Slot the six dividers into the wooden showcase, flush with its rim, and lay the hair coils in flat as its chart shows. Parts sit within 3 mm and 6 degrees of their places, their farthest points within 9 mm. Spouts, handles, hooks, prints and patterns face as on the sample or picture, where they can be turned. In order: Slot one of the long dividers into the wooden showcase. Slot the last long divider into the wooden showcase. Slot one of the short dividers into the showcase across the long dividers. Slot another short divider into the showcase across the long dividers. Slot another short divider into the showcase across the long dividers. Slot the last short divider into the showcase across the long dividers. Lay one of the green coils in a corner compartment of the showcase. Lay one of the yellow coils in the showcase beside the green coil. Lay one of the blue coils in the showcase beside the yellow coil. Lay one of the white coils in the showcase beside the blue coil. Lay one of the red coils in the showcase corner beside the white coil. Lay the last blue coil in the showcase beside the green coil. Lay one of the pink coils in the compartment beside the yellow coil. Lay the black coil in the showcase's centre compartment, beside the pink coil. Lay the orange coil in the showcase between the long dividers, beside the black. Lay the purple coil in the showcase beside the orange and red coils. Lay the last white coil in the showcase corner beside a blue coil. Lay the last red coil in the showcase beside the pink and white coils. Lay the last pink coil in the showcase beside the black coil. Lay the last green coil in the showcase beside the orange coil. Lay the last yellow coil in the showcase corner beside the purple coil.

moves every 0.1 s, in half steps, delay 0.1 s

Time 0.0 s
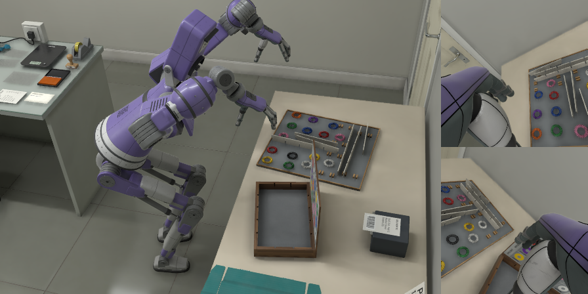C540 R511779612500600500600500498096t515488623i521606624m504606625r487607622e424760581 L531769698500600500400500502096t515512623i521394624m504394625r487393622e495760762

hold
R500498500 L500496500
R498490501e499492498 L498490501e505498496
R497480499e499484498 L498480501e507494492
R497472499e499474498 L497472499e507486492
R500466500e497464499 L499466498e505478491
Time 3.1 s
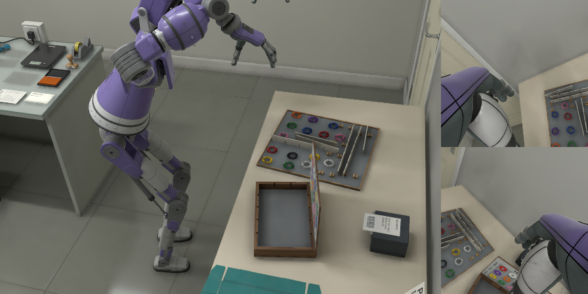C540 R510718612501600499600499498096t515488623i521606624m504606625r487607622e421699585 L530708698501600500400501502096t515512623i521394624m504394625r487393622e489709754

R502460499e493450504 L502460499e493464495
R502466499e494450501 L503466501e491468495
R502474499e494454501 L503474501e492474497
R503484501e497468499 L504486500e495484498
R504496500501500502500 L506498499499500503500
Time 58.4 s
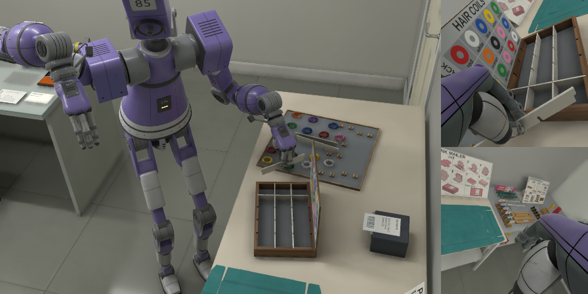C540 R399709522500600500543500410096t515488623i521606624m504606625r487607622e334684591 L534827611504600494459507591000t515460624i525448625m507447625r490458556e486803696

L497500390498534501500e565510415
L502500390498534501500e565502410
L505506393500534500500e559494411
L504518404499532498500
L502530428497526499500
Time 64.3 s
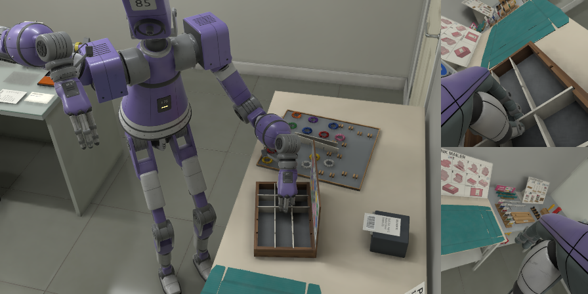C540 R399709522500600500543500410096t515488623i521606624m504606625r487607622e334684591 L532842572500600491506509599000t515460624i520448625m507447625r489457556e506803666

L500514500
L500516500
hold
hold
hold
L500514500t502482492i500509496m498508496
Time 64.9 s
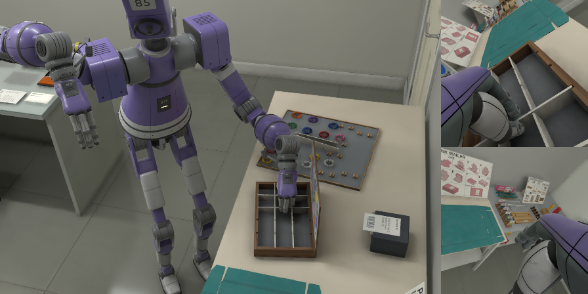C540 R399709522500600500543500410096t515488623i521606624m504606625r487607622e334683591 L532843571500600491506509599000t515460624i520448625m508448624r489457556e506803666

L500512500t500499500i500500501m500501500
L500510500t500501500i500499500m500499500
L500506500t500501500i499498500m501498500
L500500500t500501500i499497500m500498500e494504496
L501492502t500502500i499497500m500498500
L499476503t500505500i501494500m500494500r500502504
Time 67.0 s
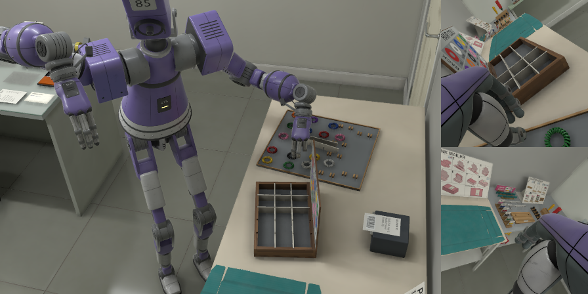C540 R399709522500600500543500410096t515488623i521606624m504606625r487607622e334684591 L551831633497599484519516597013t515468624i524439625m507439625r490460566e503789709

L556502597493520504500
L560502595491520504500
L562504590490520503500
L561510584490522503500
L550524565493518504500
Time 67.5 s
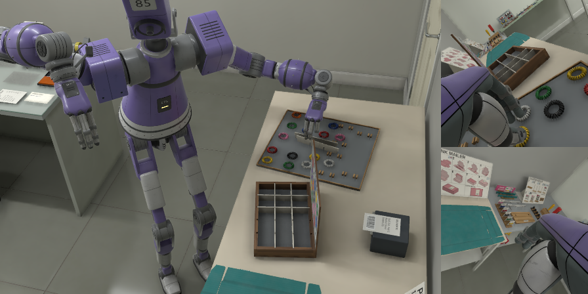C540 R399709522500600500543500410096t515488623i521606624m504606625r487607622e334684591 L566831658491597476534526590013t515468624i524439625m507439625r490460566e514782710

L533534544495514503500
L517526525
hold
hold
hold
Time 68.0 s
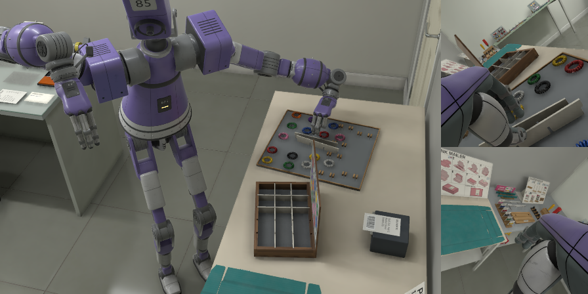C540 R400709522500600500543500410096t515488623i521606624m504606625r487607622e334684591 L574836668486595472543532585013t515468624i524439625m507439625r490460566e526777702

hold
hold
L500510500
L498520501
L500522500
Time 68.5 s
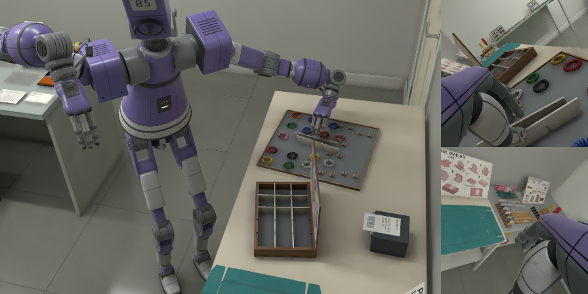C540 R399709522500600500543500410096t515488623i521606624m504606625r487607622e334684591 L574838669486595472543531585013t515468624i524439625m507439625r490460566e526777702

L500520500
L500516500500502500500
L500514500
L502510499
L500510500
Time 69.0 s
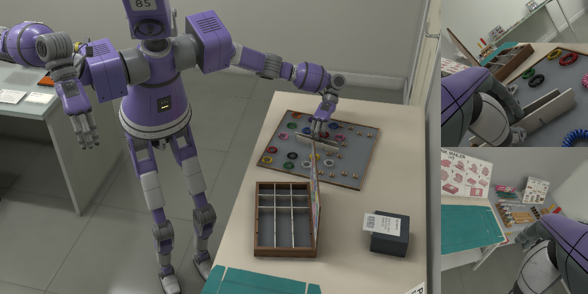C540 R399709522500600500543500410096t515488623i521606624m504606625r487607622e334684591 L574842668486595472544531584013t515468624i524439625m507439625r490460566e528777698

L500508500
L500508500t500497500i500503500m500502500
Lt500495500i500505500m500504500
L500504500t500495500i500505500
Lt500495500i500505500m500504500
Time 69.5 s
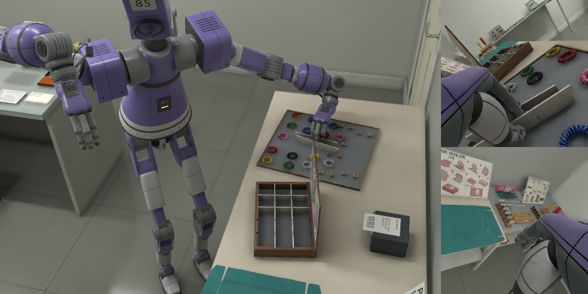C540 R399709522500600500543500410096t515488623i521606624m504606625r487607622e334684591 L574844668486595472544531584007t515464624i524443626m507442625r490460566e529778696

L500502500t500496500i500506500m500504500
Lt500496500m500504500
Lt500501500i500501499m499505500
L500496500t500494498i499504498m499501499
L500490500t501486494i498507497m499503497r500500498
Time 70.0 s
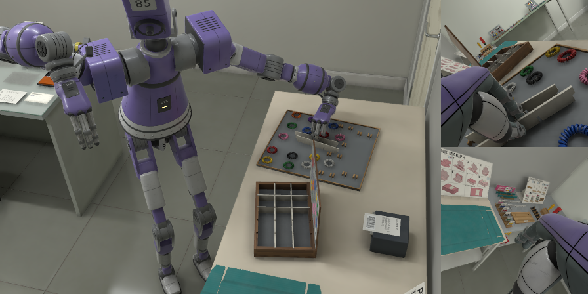C540 R399709522500600500543500410096t515488623i521606624m504606625r487607622e334684591 L574844668486595472544531584001t515463625i524447626m506447625r490460566e529778696

L500478500t502478491i497510496m500506496r500500497
L500468500m500508496
L500458500i497510496m499509496r500500497
L500454500r500500497
L498470501
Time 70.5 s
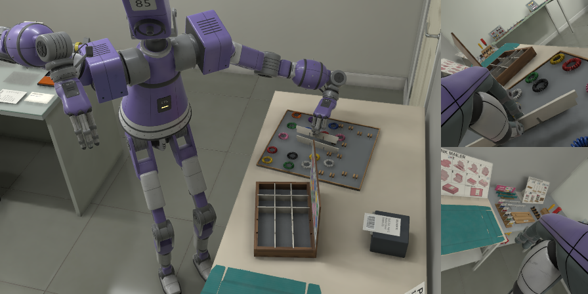C540 R399709522500600500543500410096t515488623i521606624m504606625r487607622e334684591 L574836668486595473544531585000t514460624i523448625m506446625r490460562e527777701

Lr500499497
L499500498
hold
L498496496r500499497
L489480487502496499500
L474464475502494499500
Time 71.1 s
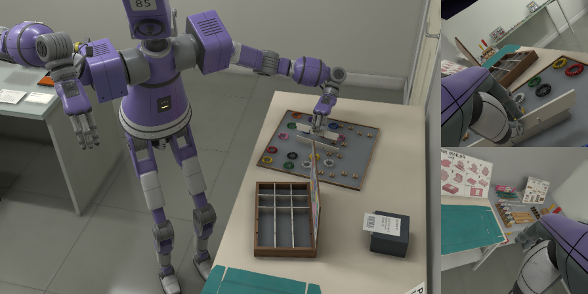C540 R399709522500600500543500410096t515488623i521606624m504606625r487607622e334684591 L574834668486595472544531584000t514460624i523448625m506446625r490459558e525777703

L451468455504492500500
L432478433504492500500
L422490422504490498500
L421496416502490499500e435530516
L427500413502490499500
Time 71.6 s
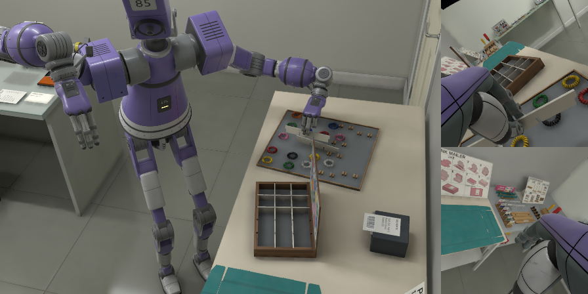C540 R399709522500600500543500410096t515488623i521606624m504606625r487607622e334684591 L560827655489596476538527589000t514460624i523448625m506446625r490458556e510783712

L430500407504490498500
L439500403504488500500
L443500397504486500500
L450500393504486500500
L457500394504486500500
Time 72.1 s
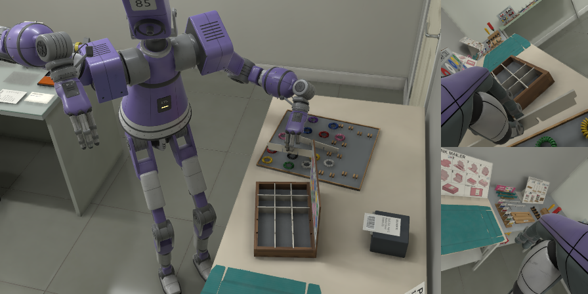C540 R399709522500600500543500410096t515488623i521606624m504606625r487607622e334684591 L542827631493598479528522593000t514460624i523448625m506446625r490458556e501789711

L461500392506486499500
L465500392505488497500e517532438
L471500390505488497500e517536425
L477500389504486500500e518534413
L485498387504488500500e520528404
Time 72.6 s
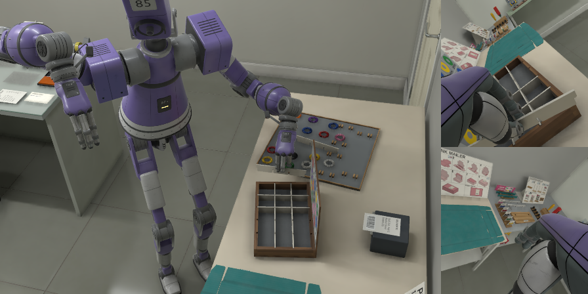C540 R399710522500600500543500410096t515488623i521606624m504606625r487607622e334684591 L532827603496599484517516597000t514460624i523448625m506446625r490458556e504797696

L494500387504490500500e519522397
L500500386504490500500e516516392
L506502390504490498500e512510392
L507508392504490498500
L508518403504490500500
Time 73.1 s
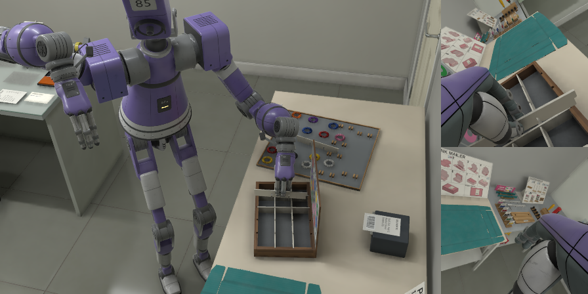C540 R399710522500600500543500410096t515488623i521606624m504606625r487607622e334684591 L530827573498599488507512599000t514460624i523448625m506446625r490458556e509802668

L506530430503492501500
L505538460502494499500
L502528486
L501510497
hold
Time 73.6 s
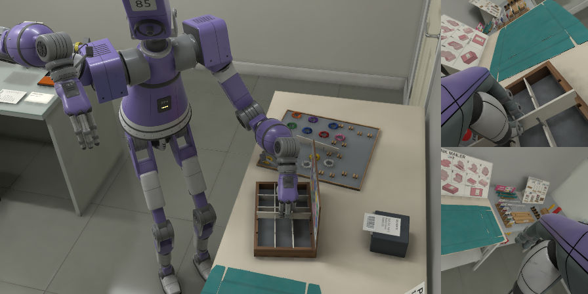C540 R399709522500600500543500410096t515488623i521606624m504606625r487607622e334684591 L531834557499600491501509600000t514460624i523448625m506446625r490458556e508802653

hold
L501504502500498500500
L503506501
L501510502
L500514500
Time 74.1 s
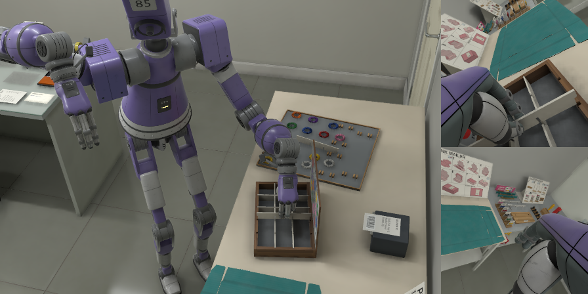C540 R399709522500600500543500410096t515488623i521606624m504606625r487607622e334684591 L531835557499600491500509600000t514460624i523448625m506446625r490458556e507802653

L500518500
L500518500
L500516500
L500514500
L501510502
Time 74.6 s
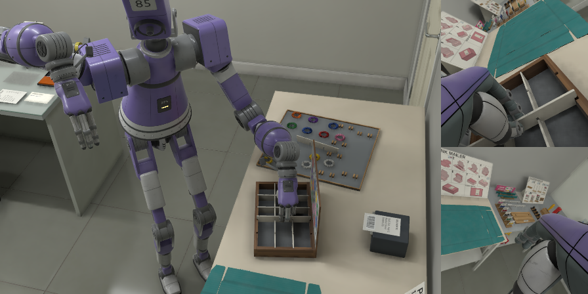C540 R399709522500600500543500410096t515488623i521606624m504606625r487607622e334684591 L531839557499600491500509600000t514460624i523448625m506446625r490458556e507802654

L500508500
L500506500t503482493m500509495r500499500
hold
hold
L502504499
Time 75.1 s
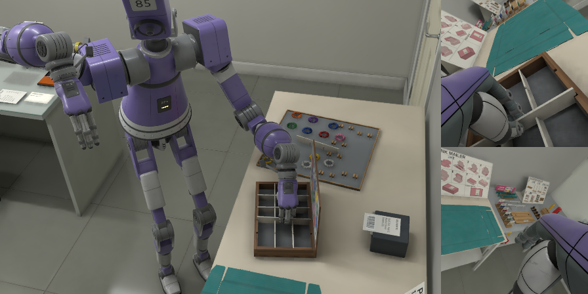C540 R399709522500600500543500410096t515488623i521606624m504606625r487607622e334684591 L531840557499600491500509600000t514460624i523448625m506446625r490457556e506803654

L501506497
L502504499
L502504504
hold
hold
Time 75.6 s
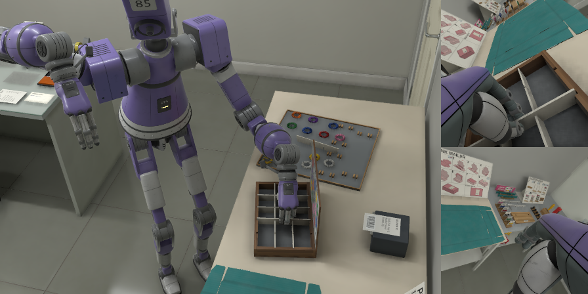C540 R399709522500600500543500410096t515488623i521606624m504606625r487607622e334684591 L531841557499600491500509600000t514460624i523448625m507446624r490457556e506803653

hold
L501506502t504473487i497514494m498513492
L501510502t505467483i496517492m498516490
L501514502
L503516501t506467482
L501516502
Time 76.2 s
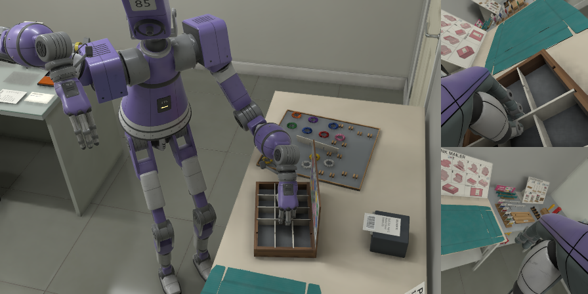C540 R399709522500600500543500410096t515488623i521606624m504606625r487607622e334684591 L531843557499600491500509600000t514459624i525448625m506447624r490457556e506803654

L501514502500500500500
hold
L500514500
hold
hold
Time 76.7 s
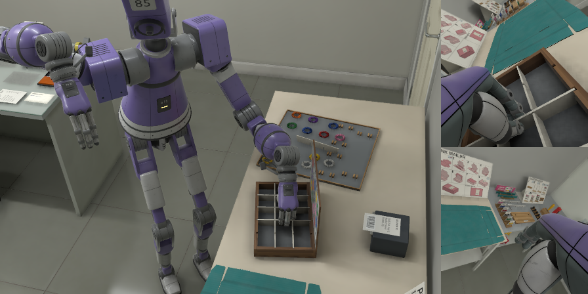C540 R399709522500600500543500410096t515488623i521606624m504606625r487607622e334684591 L531843557499599490500510599000t515459624i525448625m507447624r490457556e506803654

Lt503475488i495513494m498512493
L499512503t501491497i498504498m499504498
L501510502t500501500i501500500m501500500
L503506501t501501500i502499500m502499500
L501504502t501502500i501498500m501498500
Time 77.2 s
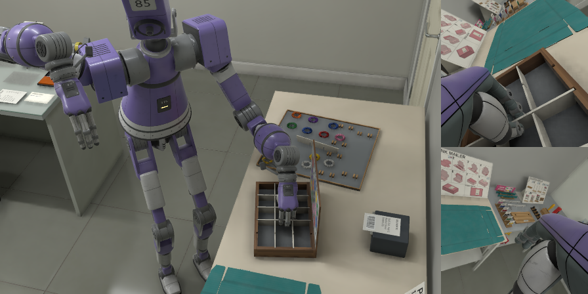C540 R399710522500600500543500410096t515488623i521606624m504606625r487607622e334684591 L531843557499600490500510600000t514461624i525447626m506445624r490457556e506803654

L500498500t500502500i500498500m501498500
L499480503t500505500i500493500m501495500r500501501
L501462506i499493499m500494500r500501505
L504448527500504500500i499495500m499496501r500501505
L507442550500510500500m499499501r500501505
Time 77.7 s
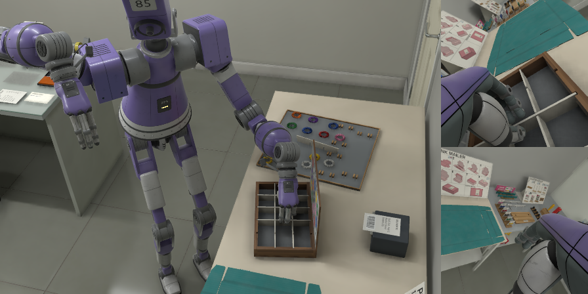C540 R399709522500600500543500410096t515488623i521606624m504606625r487607622e334684591 L531838558499600491500509600011t515466624i524440625m507439624r490458559e507803654

L511458577500512500500r500501505e518494565
L513484594501514502500r500501504e512494579
L516496606501514502500r500501503e509488591
L521500606502514499500e509482591
L524500604502514499500e509478587
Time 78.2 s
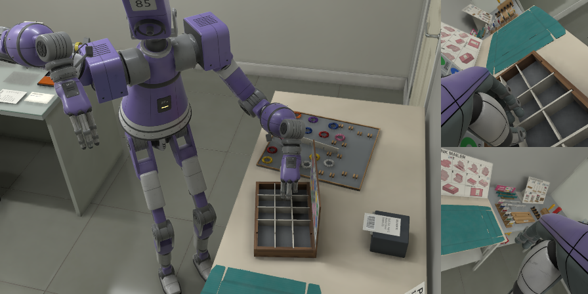C540 R399709522500600500543500410096t515488623i521606624m504606625r487607622e334684591 L535831581498600491511509599013t515467624i524439626m506439625r490460565e511801672

L526502603503514501500e508474581
L532500602501516502500e506470575
L537500602500518500500e504468567
L538502600502518499500
L537502598502516499500
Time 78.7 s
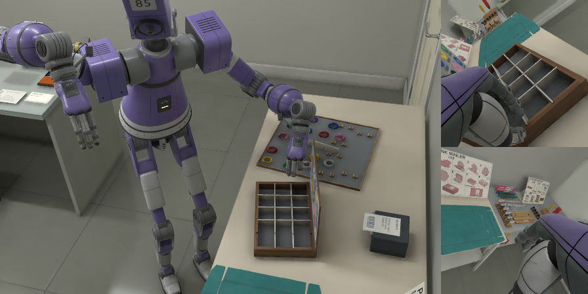C540 R399709522500600500543500410096t515488623i521606624m504606625r487607622e334684591 L544831608497600492526509596013t515467624i524439626m506439625r490460566e513794693

L541502598502516499500
L544502599503516501500
L547500597504516500500
L550500593502516499500
L554500592502514499500
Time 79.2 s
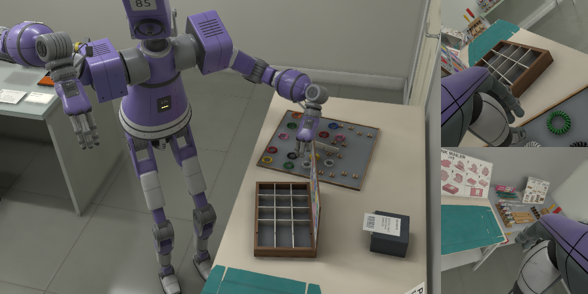C540 R399709522500600500543500410096t515488623i521606624m504606625r487607622e334684591 L556831634497600493540507592013t515467624i524439626m506439625r490460566e515785705

L555502589502514499500
L558504587502514499500
L556510582502512499500
L545524565504510498500
L529534541504508498500
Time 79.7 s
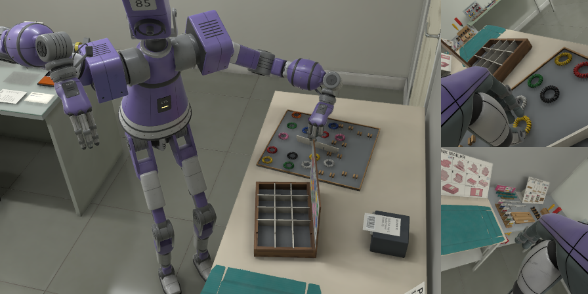C540 R399709522500600500543500410096t515488623i521606624m504606625r487607622e334684591 L571833656496600494550507586013t515467624i524439626m506439625r490460566e521778707

L514524520502506499500
hold
hold
hold
L499510498
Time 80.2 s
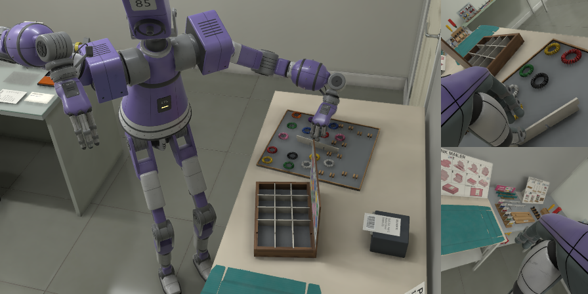C540 R399709522500600500543500410096t515488623i521606624m504606625r487607622e334684591 L574836660497600494553506584013t515467624i524439626m506439625r490460566e524777704

L499520498
L500524500
L500524500
L500522500
L500520500t500499501i500504500m500503500
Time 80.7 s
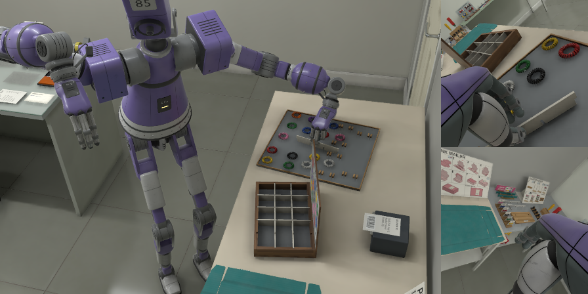C540 R399709522500600500543500410096t515488623i521606624m504606625r487607622e334684591 L573842660497600495553506584013t515467624i524439626m506439625r490460566e524778703

L500514500t500497501i500506500m500505500
L500508500t500496500i500506500m500505500
Lt500494500i500506500m500505500
Lt500494500i500506500m500505500
L500500500m500505500
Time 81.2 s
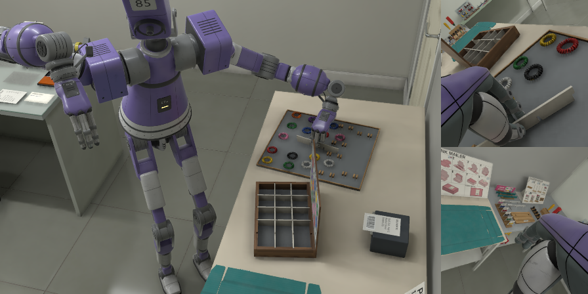C540 R399709522500600500543500410096t515488623i521606624m504606625r487607622e334684591 L573844660497600495553506584002t515462625i524446626m506445625r490460566e525779701

Lt501496498i499504498m500502499
L500496500t502488495i497506497m500504497r500499498
L500490500t502480491i497509495m499507495r500500497
L500478500t503479491m499508495r500500497
L500468500t503481492i498510496m499509495r500500497
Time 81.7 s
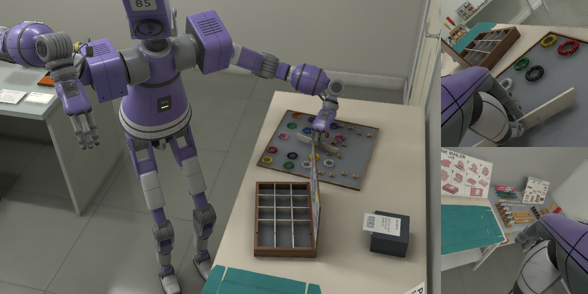C540 R399709522500600500543500410096t515488623i521606624m504606625r487607622e334684591 L573843660497600495553506584000t515460624i524448625m506447625r490460563e524779702

L500460500r500500497
L500456500r500500497
L500470500r500499497
hold
L500498500r500499497
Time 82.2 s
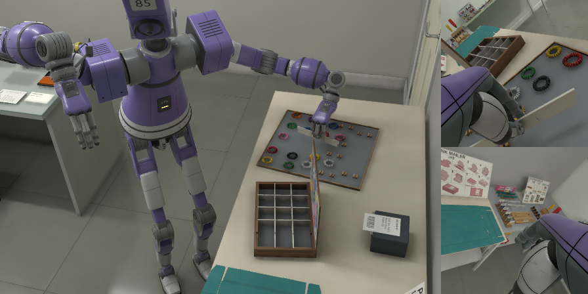C540 R399709522500600500543500410096t515488623i521606624m504606625r487607622e334684591 L573834660497600495553506584000t515460624i525448625m506447625r490459559e524776705

L500500500
L497498499
L486482494500498500500r500499499
L471466485
L442468473500496500500
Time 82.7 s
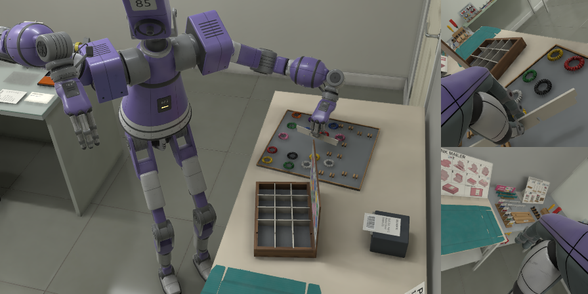C540 R400709522500600500543500410096t515488623i521606624m504606625r487607622e334684591 L571831659497600495553506585000t515460624i525448625m506447625r490458556e523776706

L418480460
L405492455499496503500
L403496452499494503500
L404500449498494501500
L408500445498496501500
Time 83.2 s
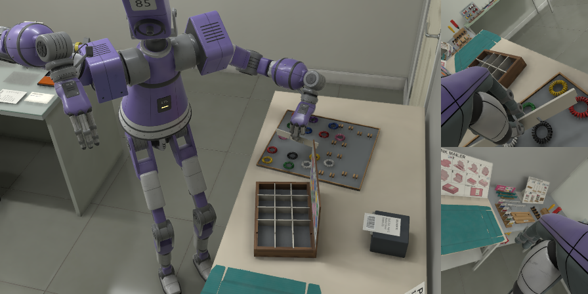C540 R399709522500600500543500410096t515488623i521606624m504606625r487607622e334684591 L549827649497600495549506587000t515460624i525448625m506447625r490457556e509781714

L417500434498496501500
L424502422498494501500
L442500413498492501500
L456500401498490501500
L473500395498488501500
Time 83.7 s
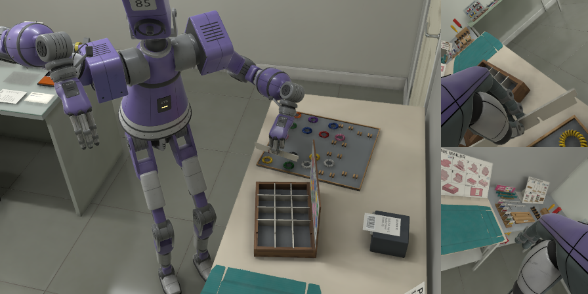C540 R399709522500600500543500410096t515488623i521606624m504606625r487607622e334684591 L529827629498600494544506590000t515460624i525448625m506447625r490457556e502788712

L485500392498486501500e526538430
L496500391498484501500e528536420
L504500394498484501500e526532416
L507498392497486499500e524528408
L507500392499486498500e518524404
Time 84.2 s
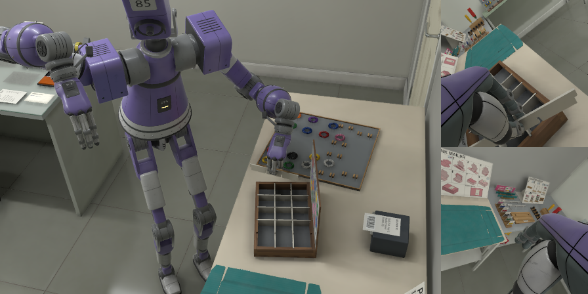C540 R399709522500600500543500410096t515488623i521606624m504606625r487607622e334684591 L526827601498600493532507595000t515460624i525448625m506447625r490457556e508796694

L507500392500486500500e512520403
L507500392498484501500
L509502391497484499500
L510500393497482499500
L511500395497482499500
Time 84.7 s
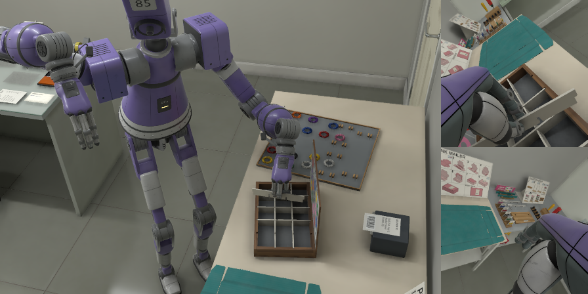C540 R399709522500600500543500410096t515488623i521606624m504606625r487607622e334684591 L528827572499600492518508598000t515460624i525448625m506447625r490457556e511801668

L511502395497484499500
L511510399499484498500
L510520406500484500500
L507532437500488500500
L503538465497492499500
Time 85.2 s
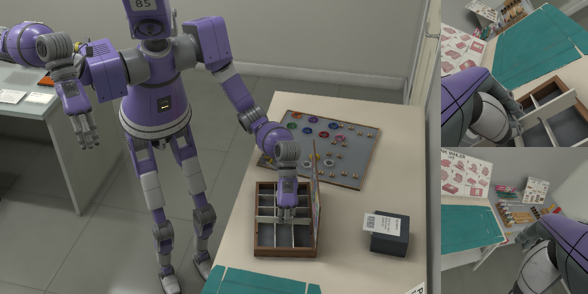C540 R399709522500600500543500410096t515488623i521606624m504606625r487607622e334684591 L530830545500600492504508600000t515460624i525448625m506447625r490457556e509798643

L502528486
L501512497500498500500
hold
hold
L500504500
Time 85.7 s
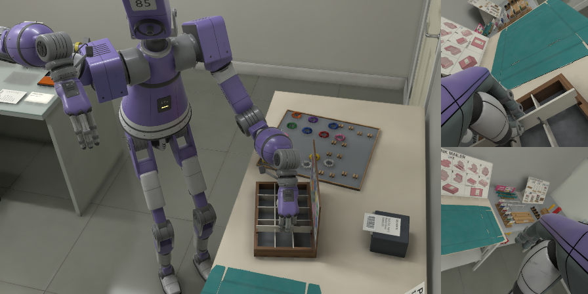C540 R399709522500600500543500410096t515488623i521606624m504606625r487607622e334684591 L530834542500600491501509600000t515460624i525448625m506447625r490457556e507798639

L500506500497498499500
L500510500i496511496r500499500
L501514502
L500516500
L500518500
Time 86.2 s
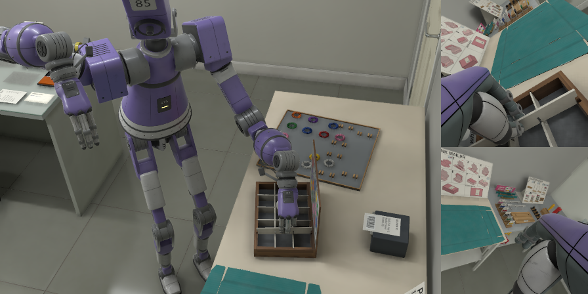C540 R399709522500600500543500410096t515488623i521606624m504606625r487607622e334684591 L530836542501600490500510600000t515460624i524448626m506447625r490457556e507799640

L500518500
L500516500
L500512500
L500510500
L500508500
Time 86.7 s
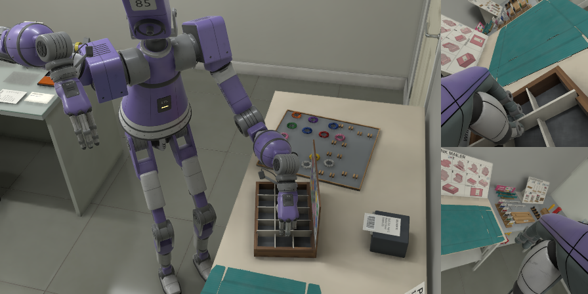C540 R399709522500600500543500410096t515488623i521606624m504606625r487607622e334684591 L530840542501600490500510600000t514460624i523448626m506447625r490457556e506799640

hold
hold
L501504502
L499502503
L500504500
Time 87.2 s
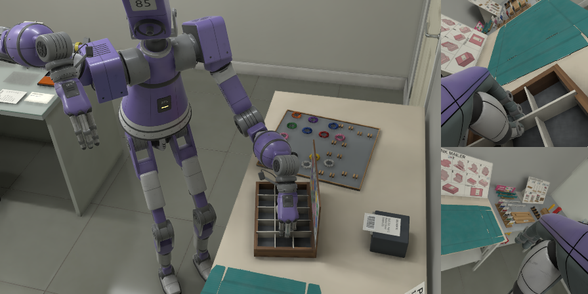C540 R399709522500600500543500410096t515488623i521606624m504606625r487607622e334684591 L530841542501600490500510600000t514460624i523448626m506447625r490457556e506799640

L499504498
L499504498
L499500498
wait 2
L499504498t505472487i496515493m499513493
L500508500t506467483i496518491m499516491
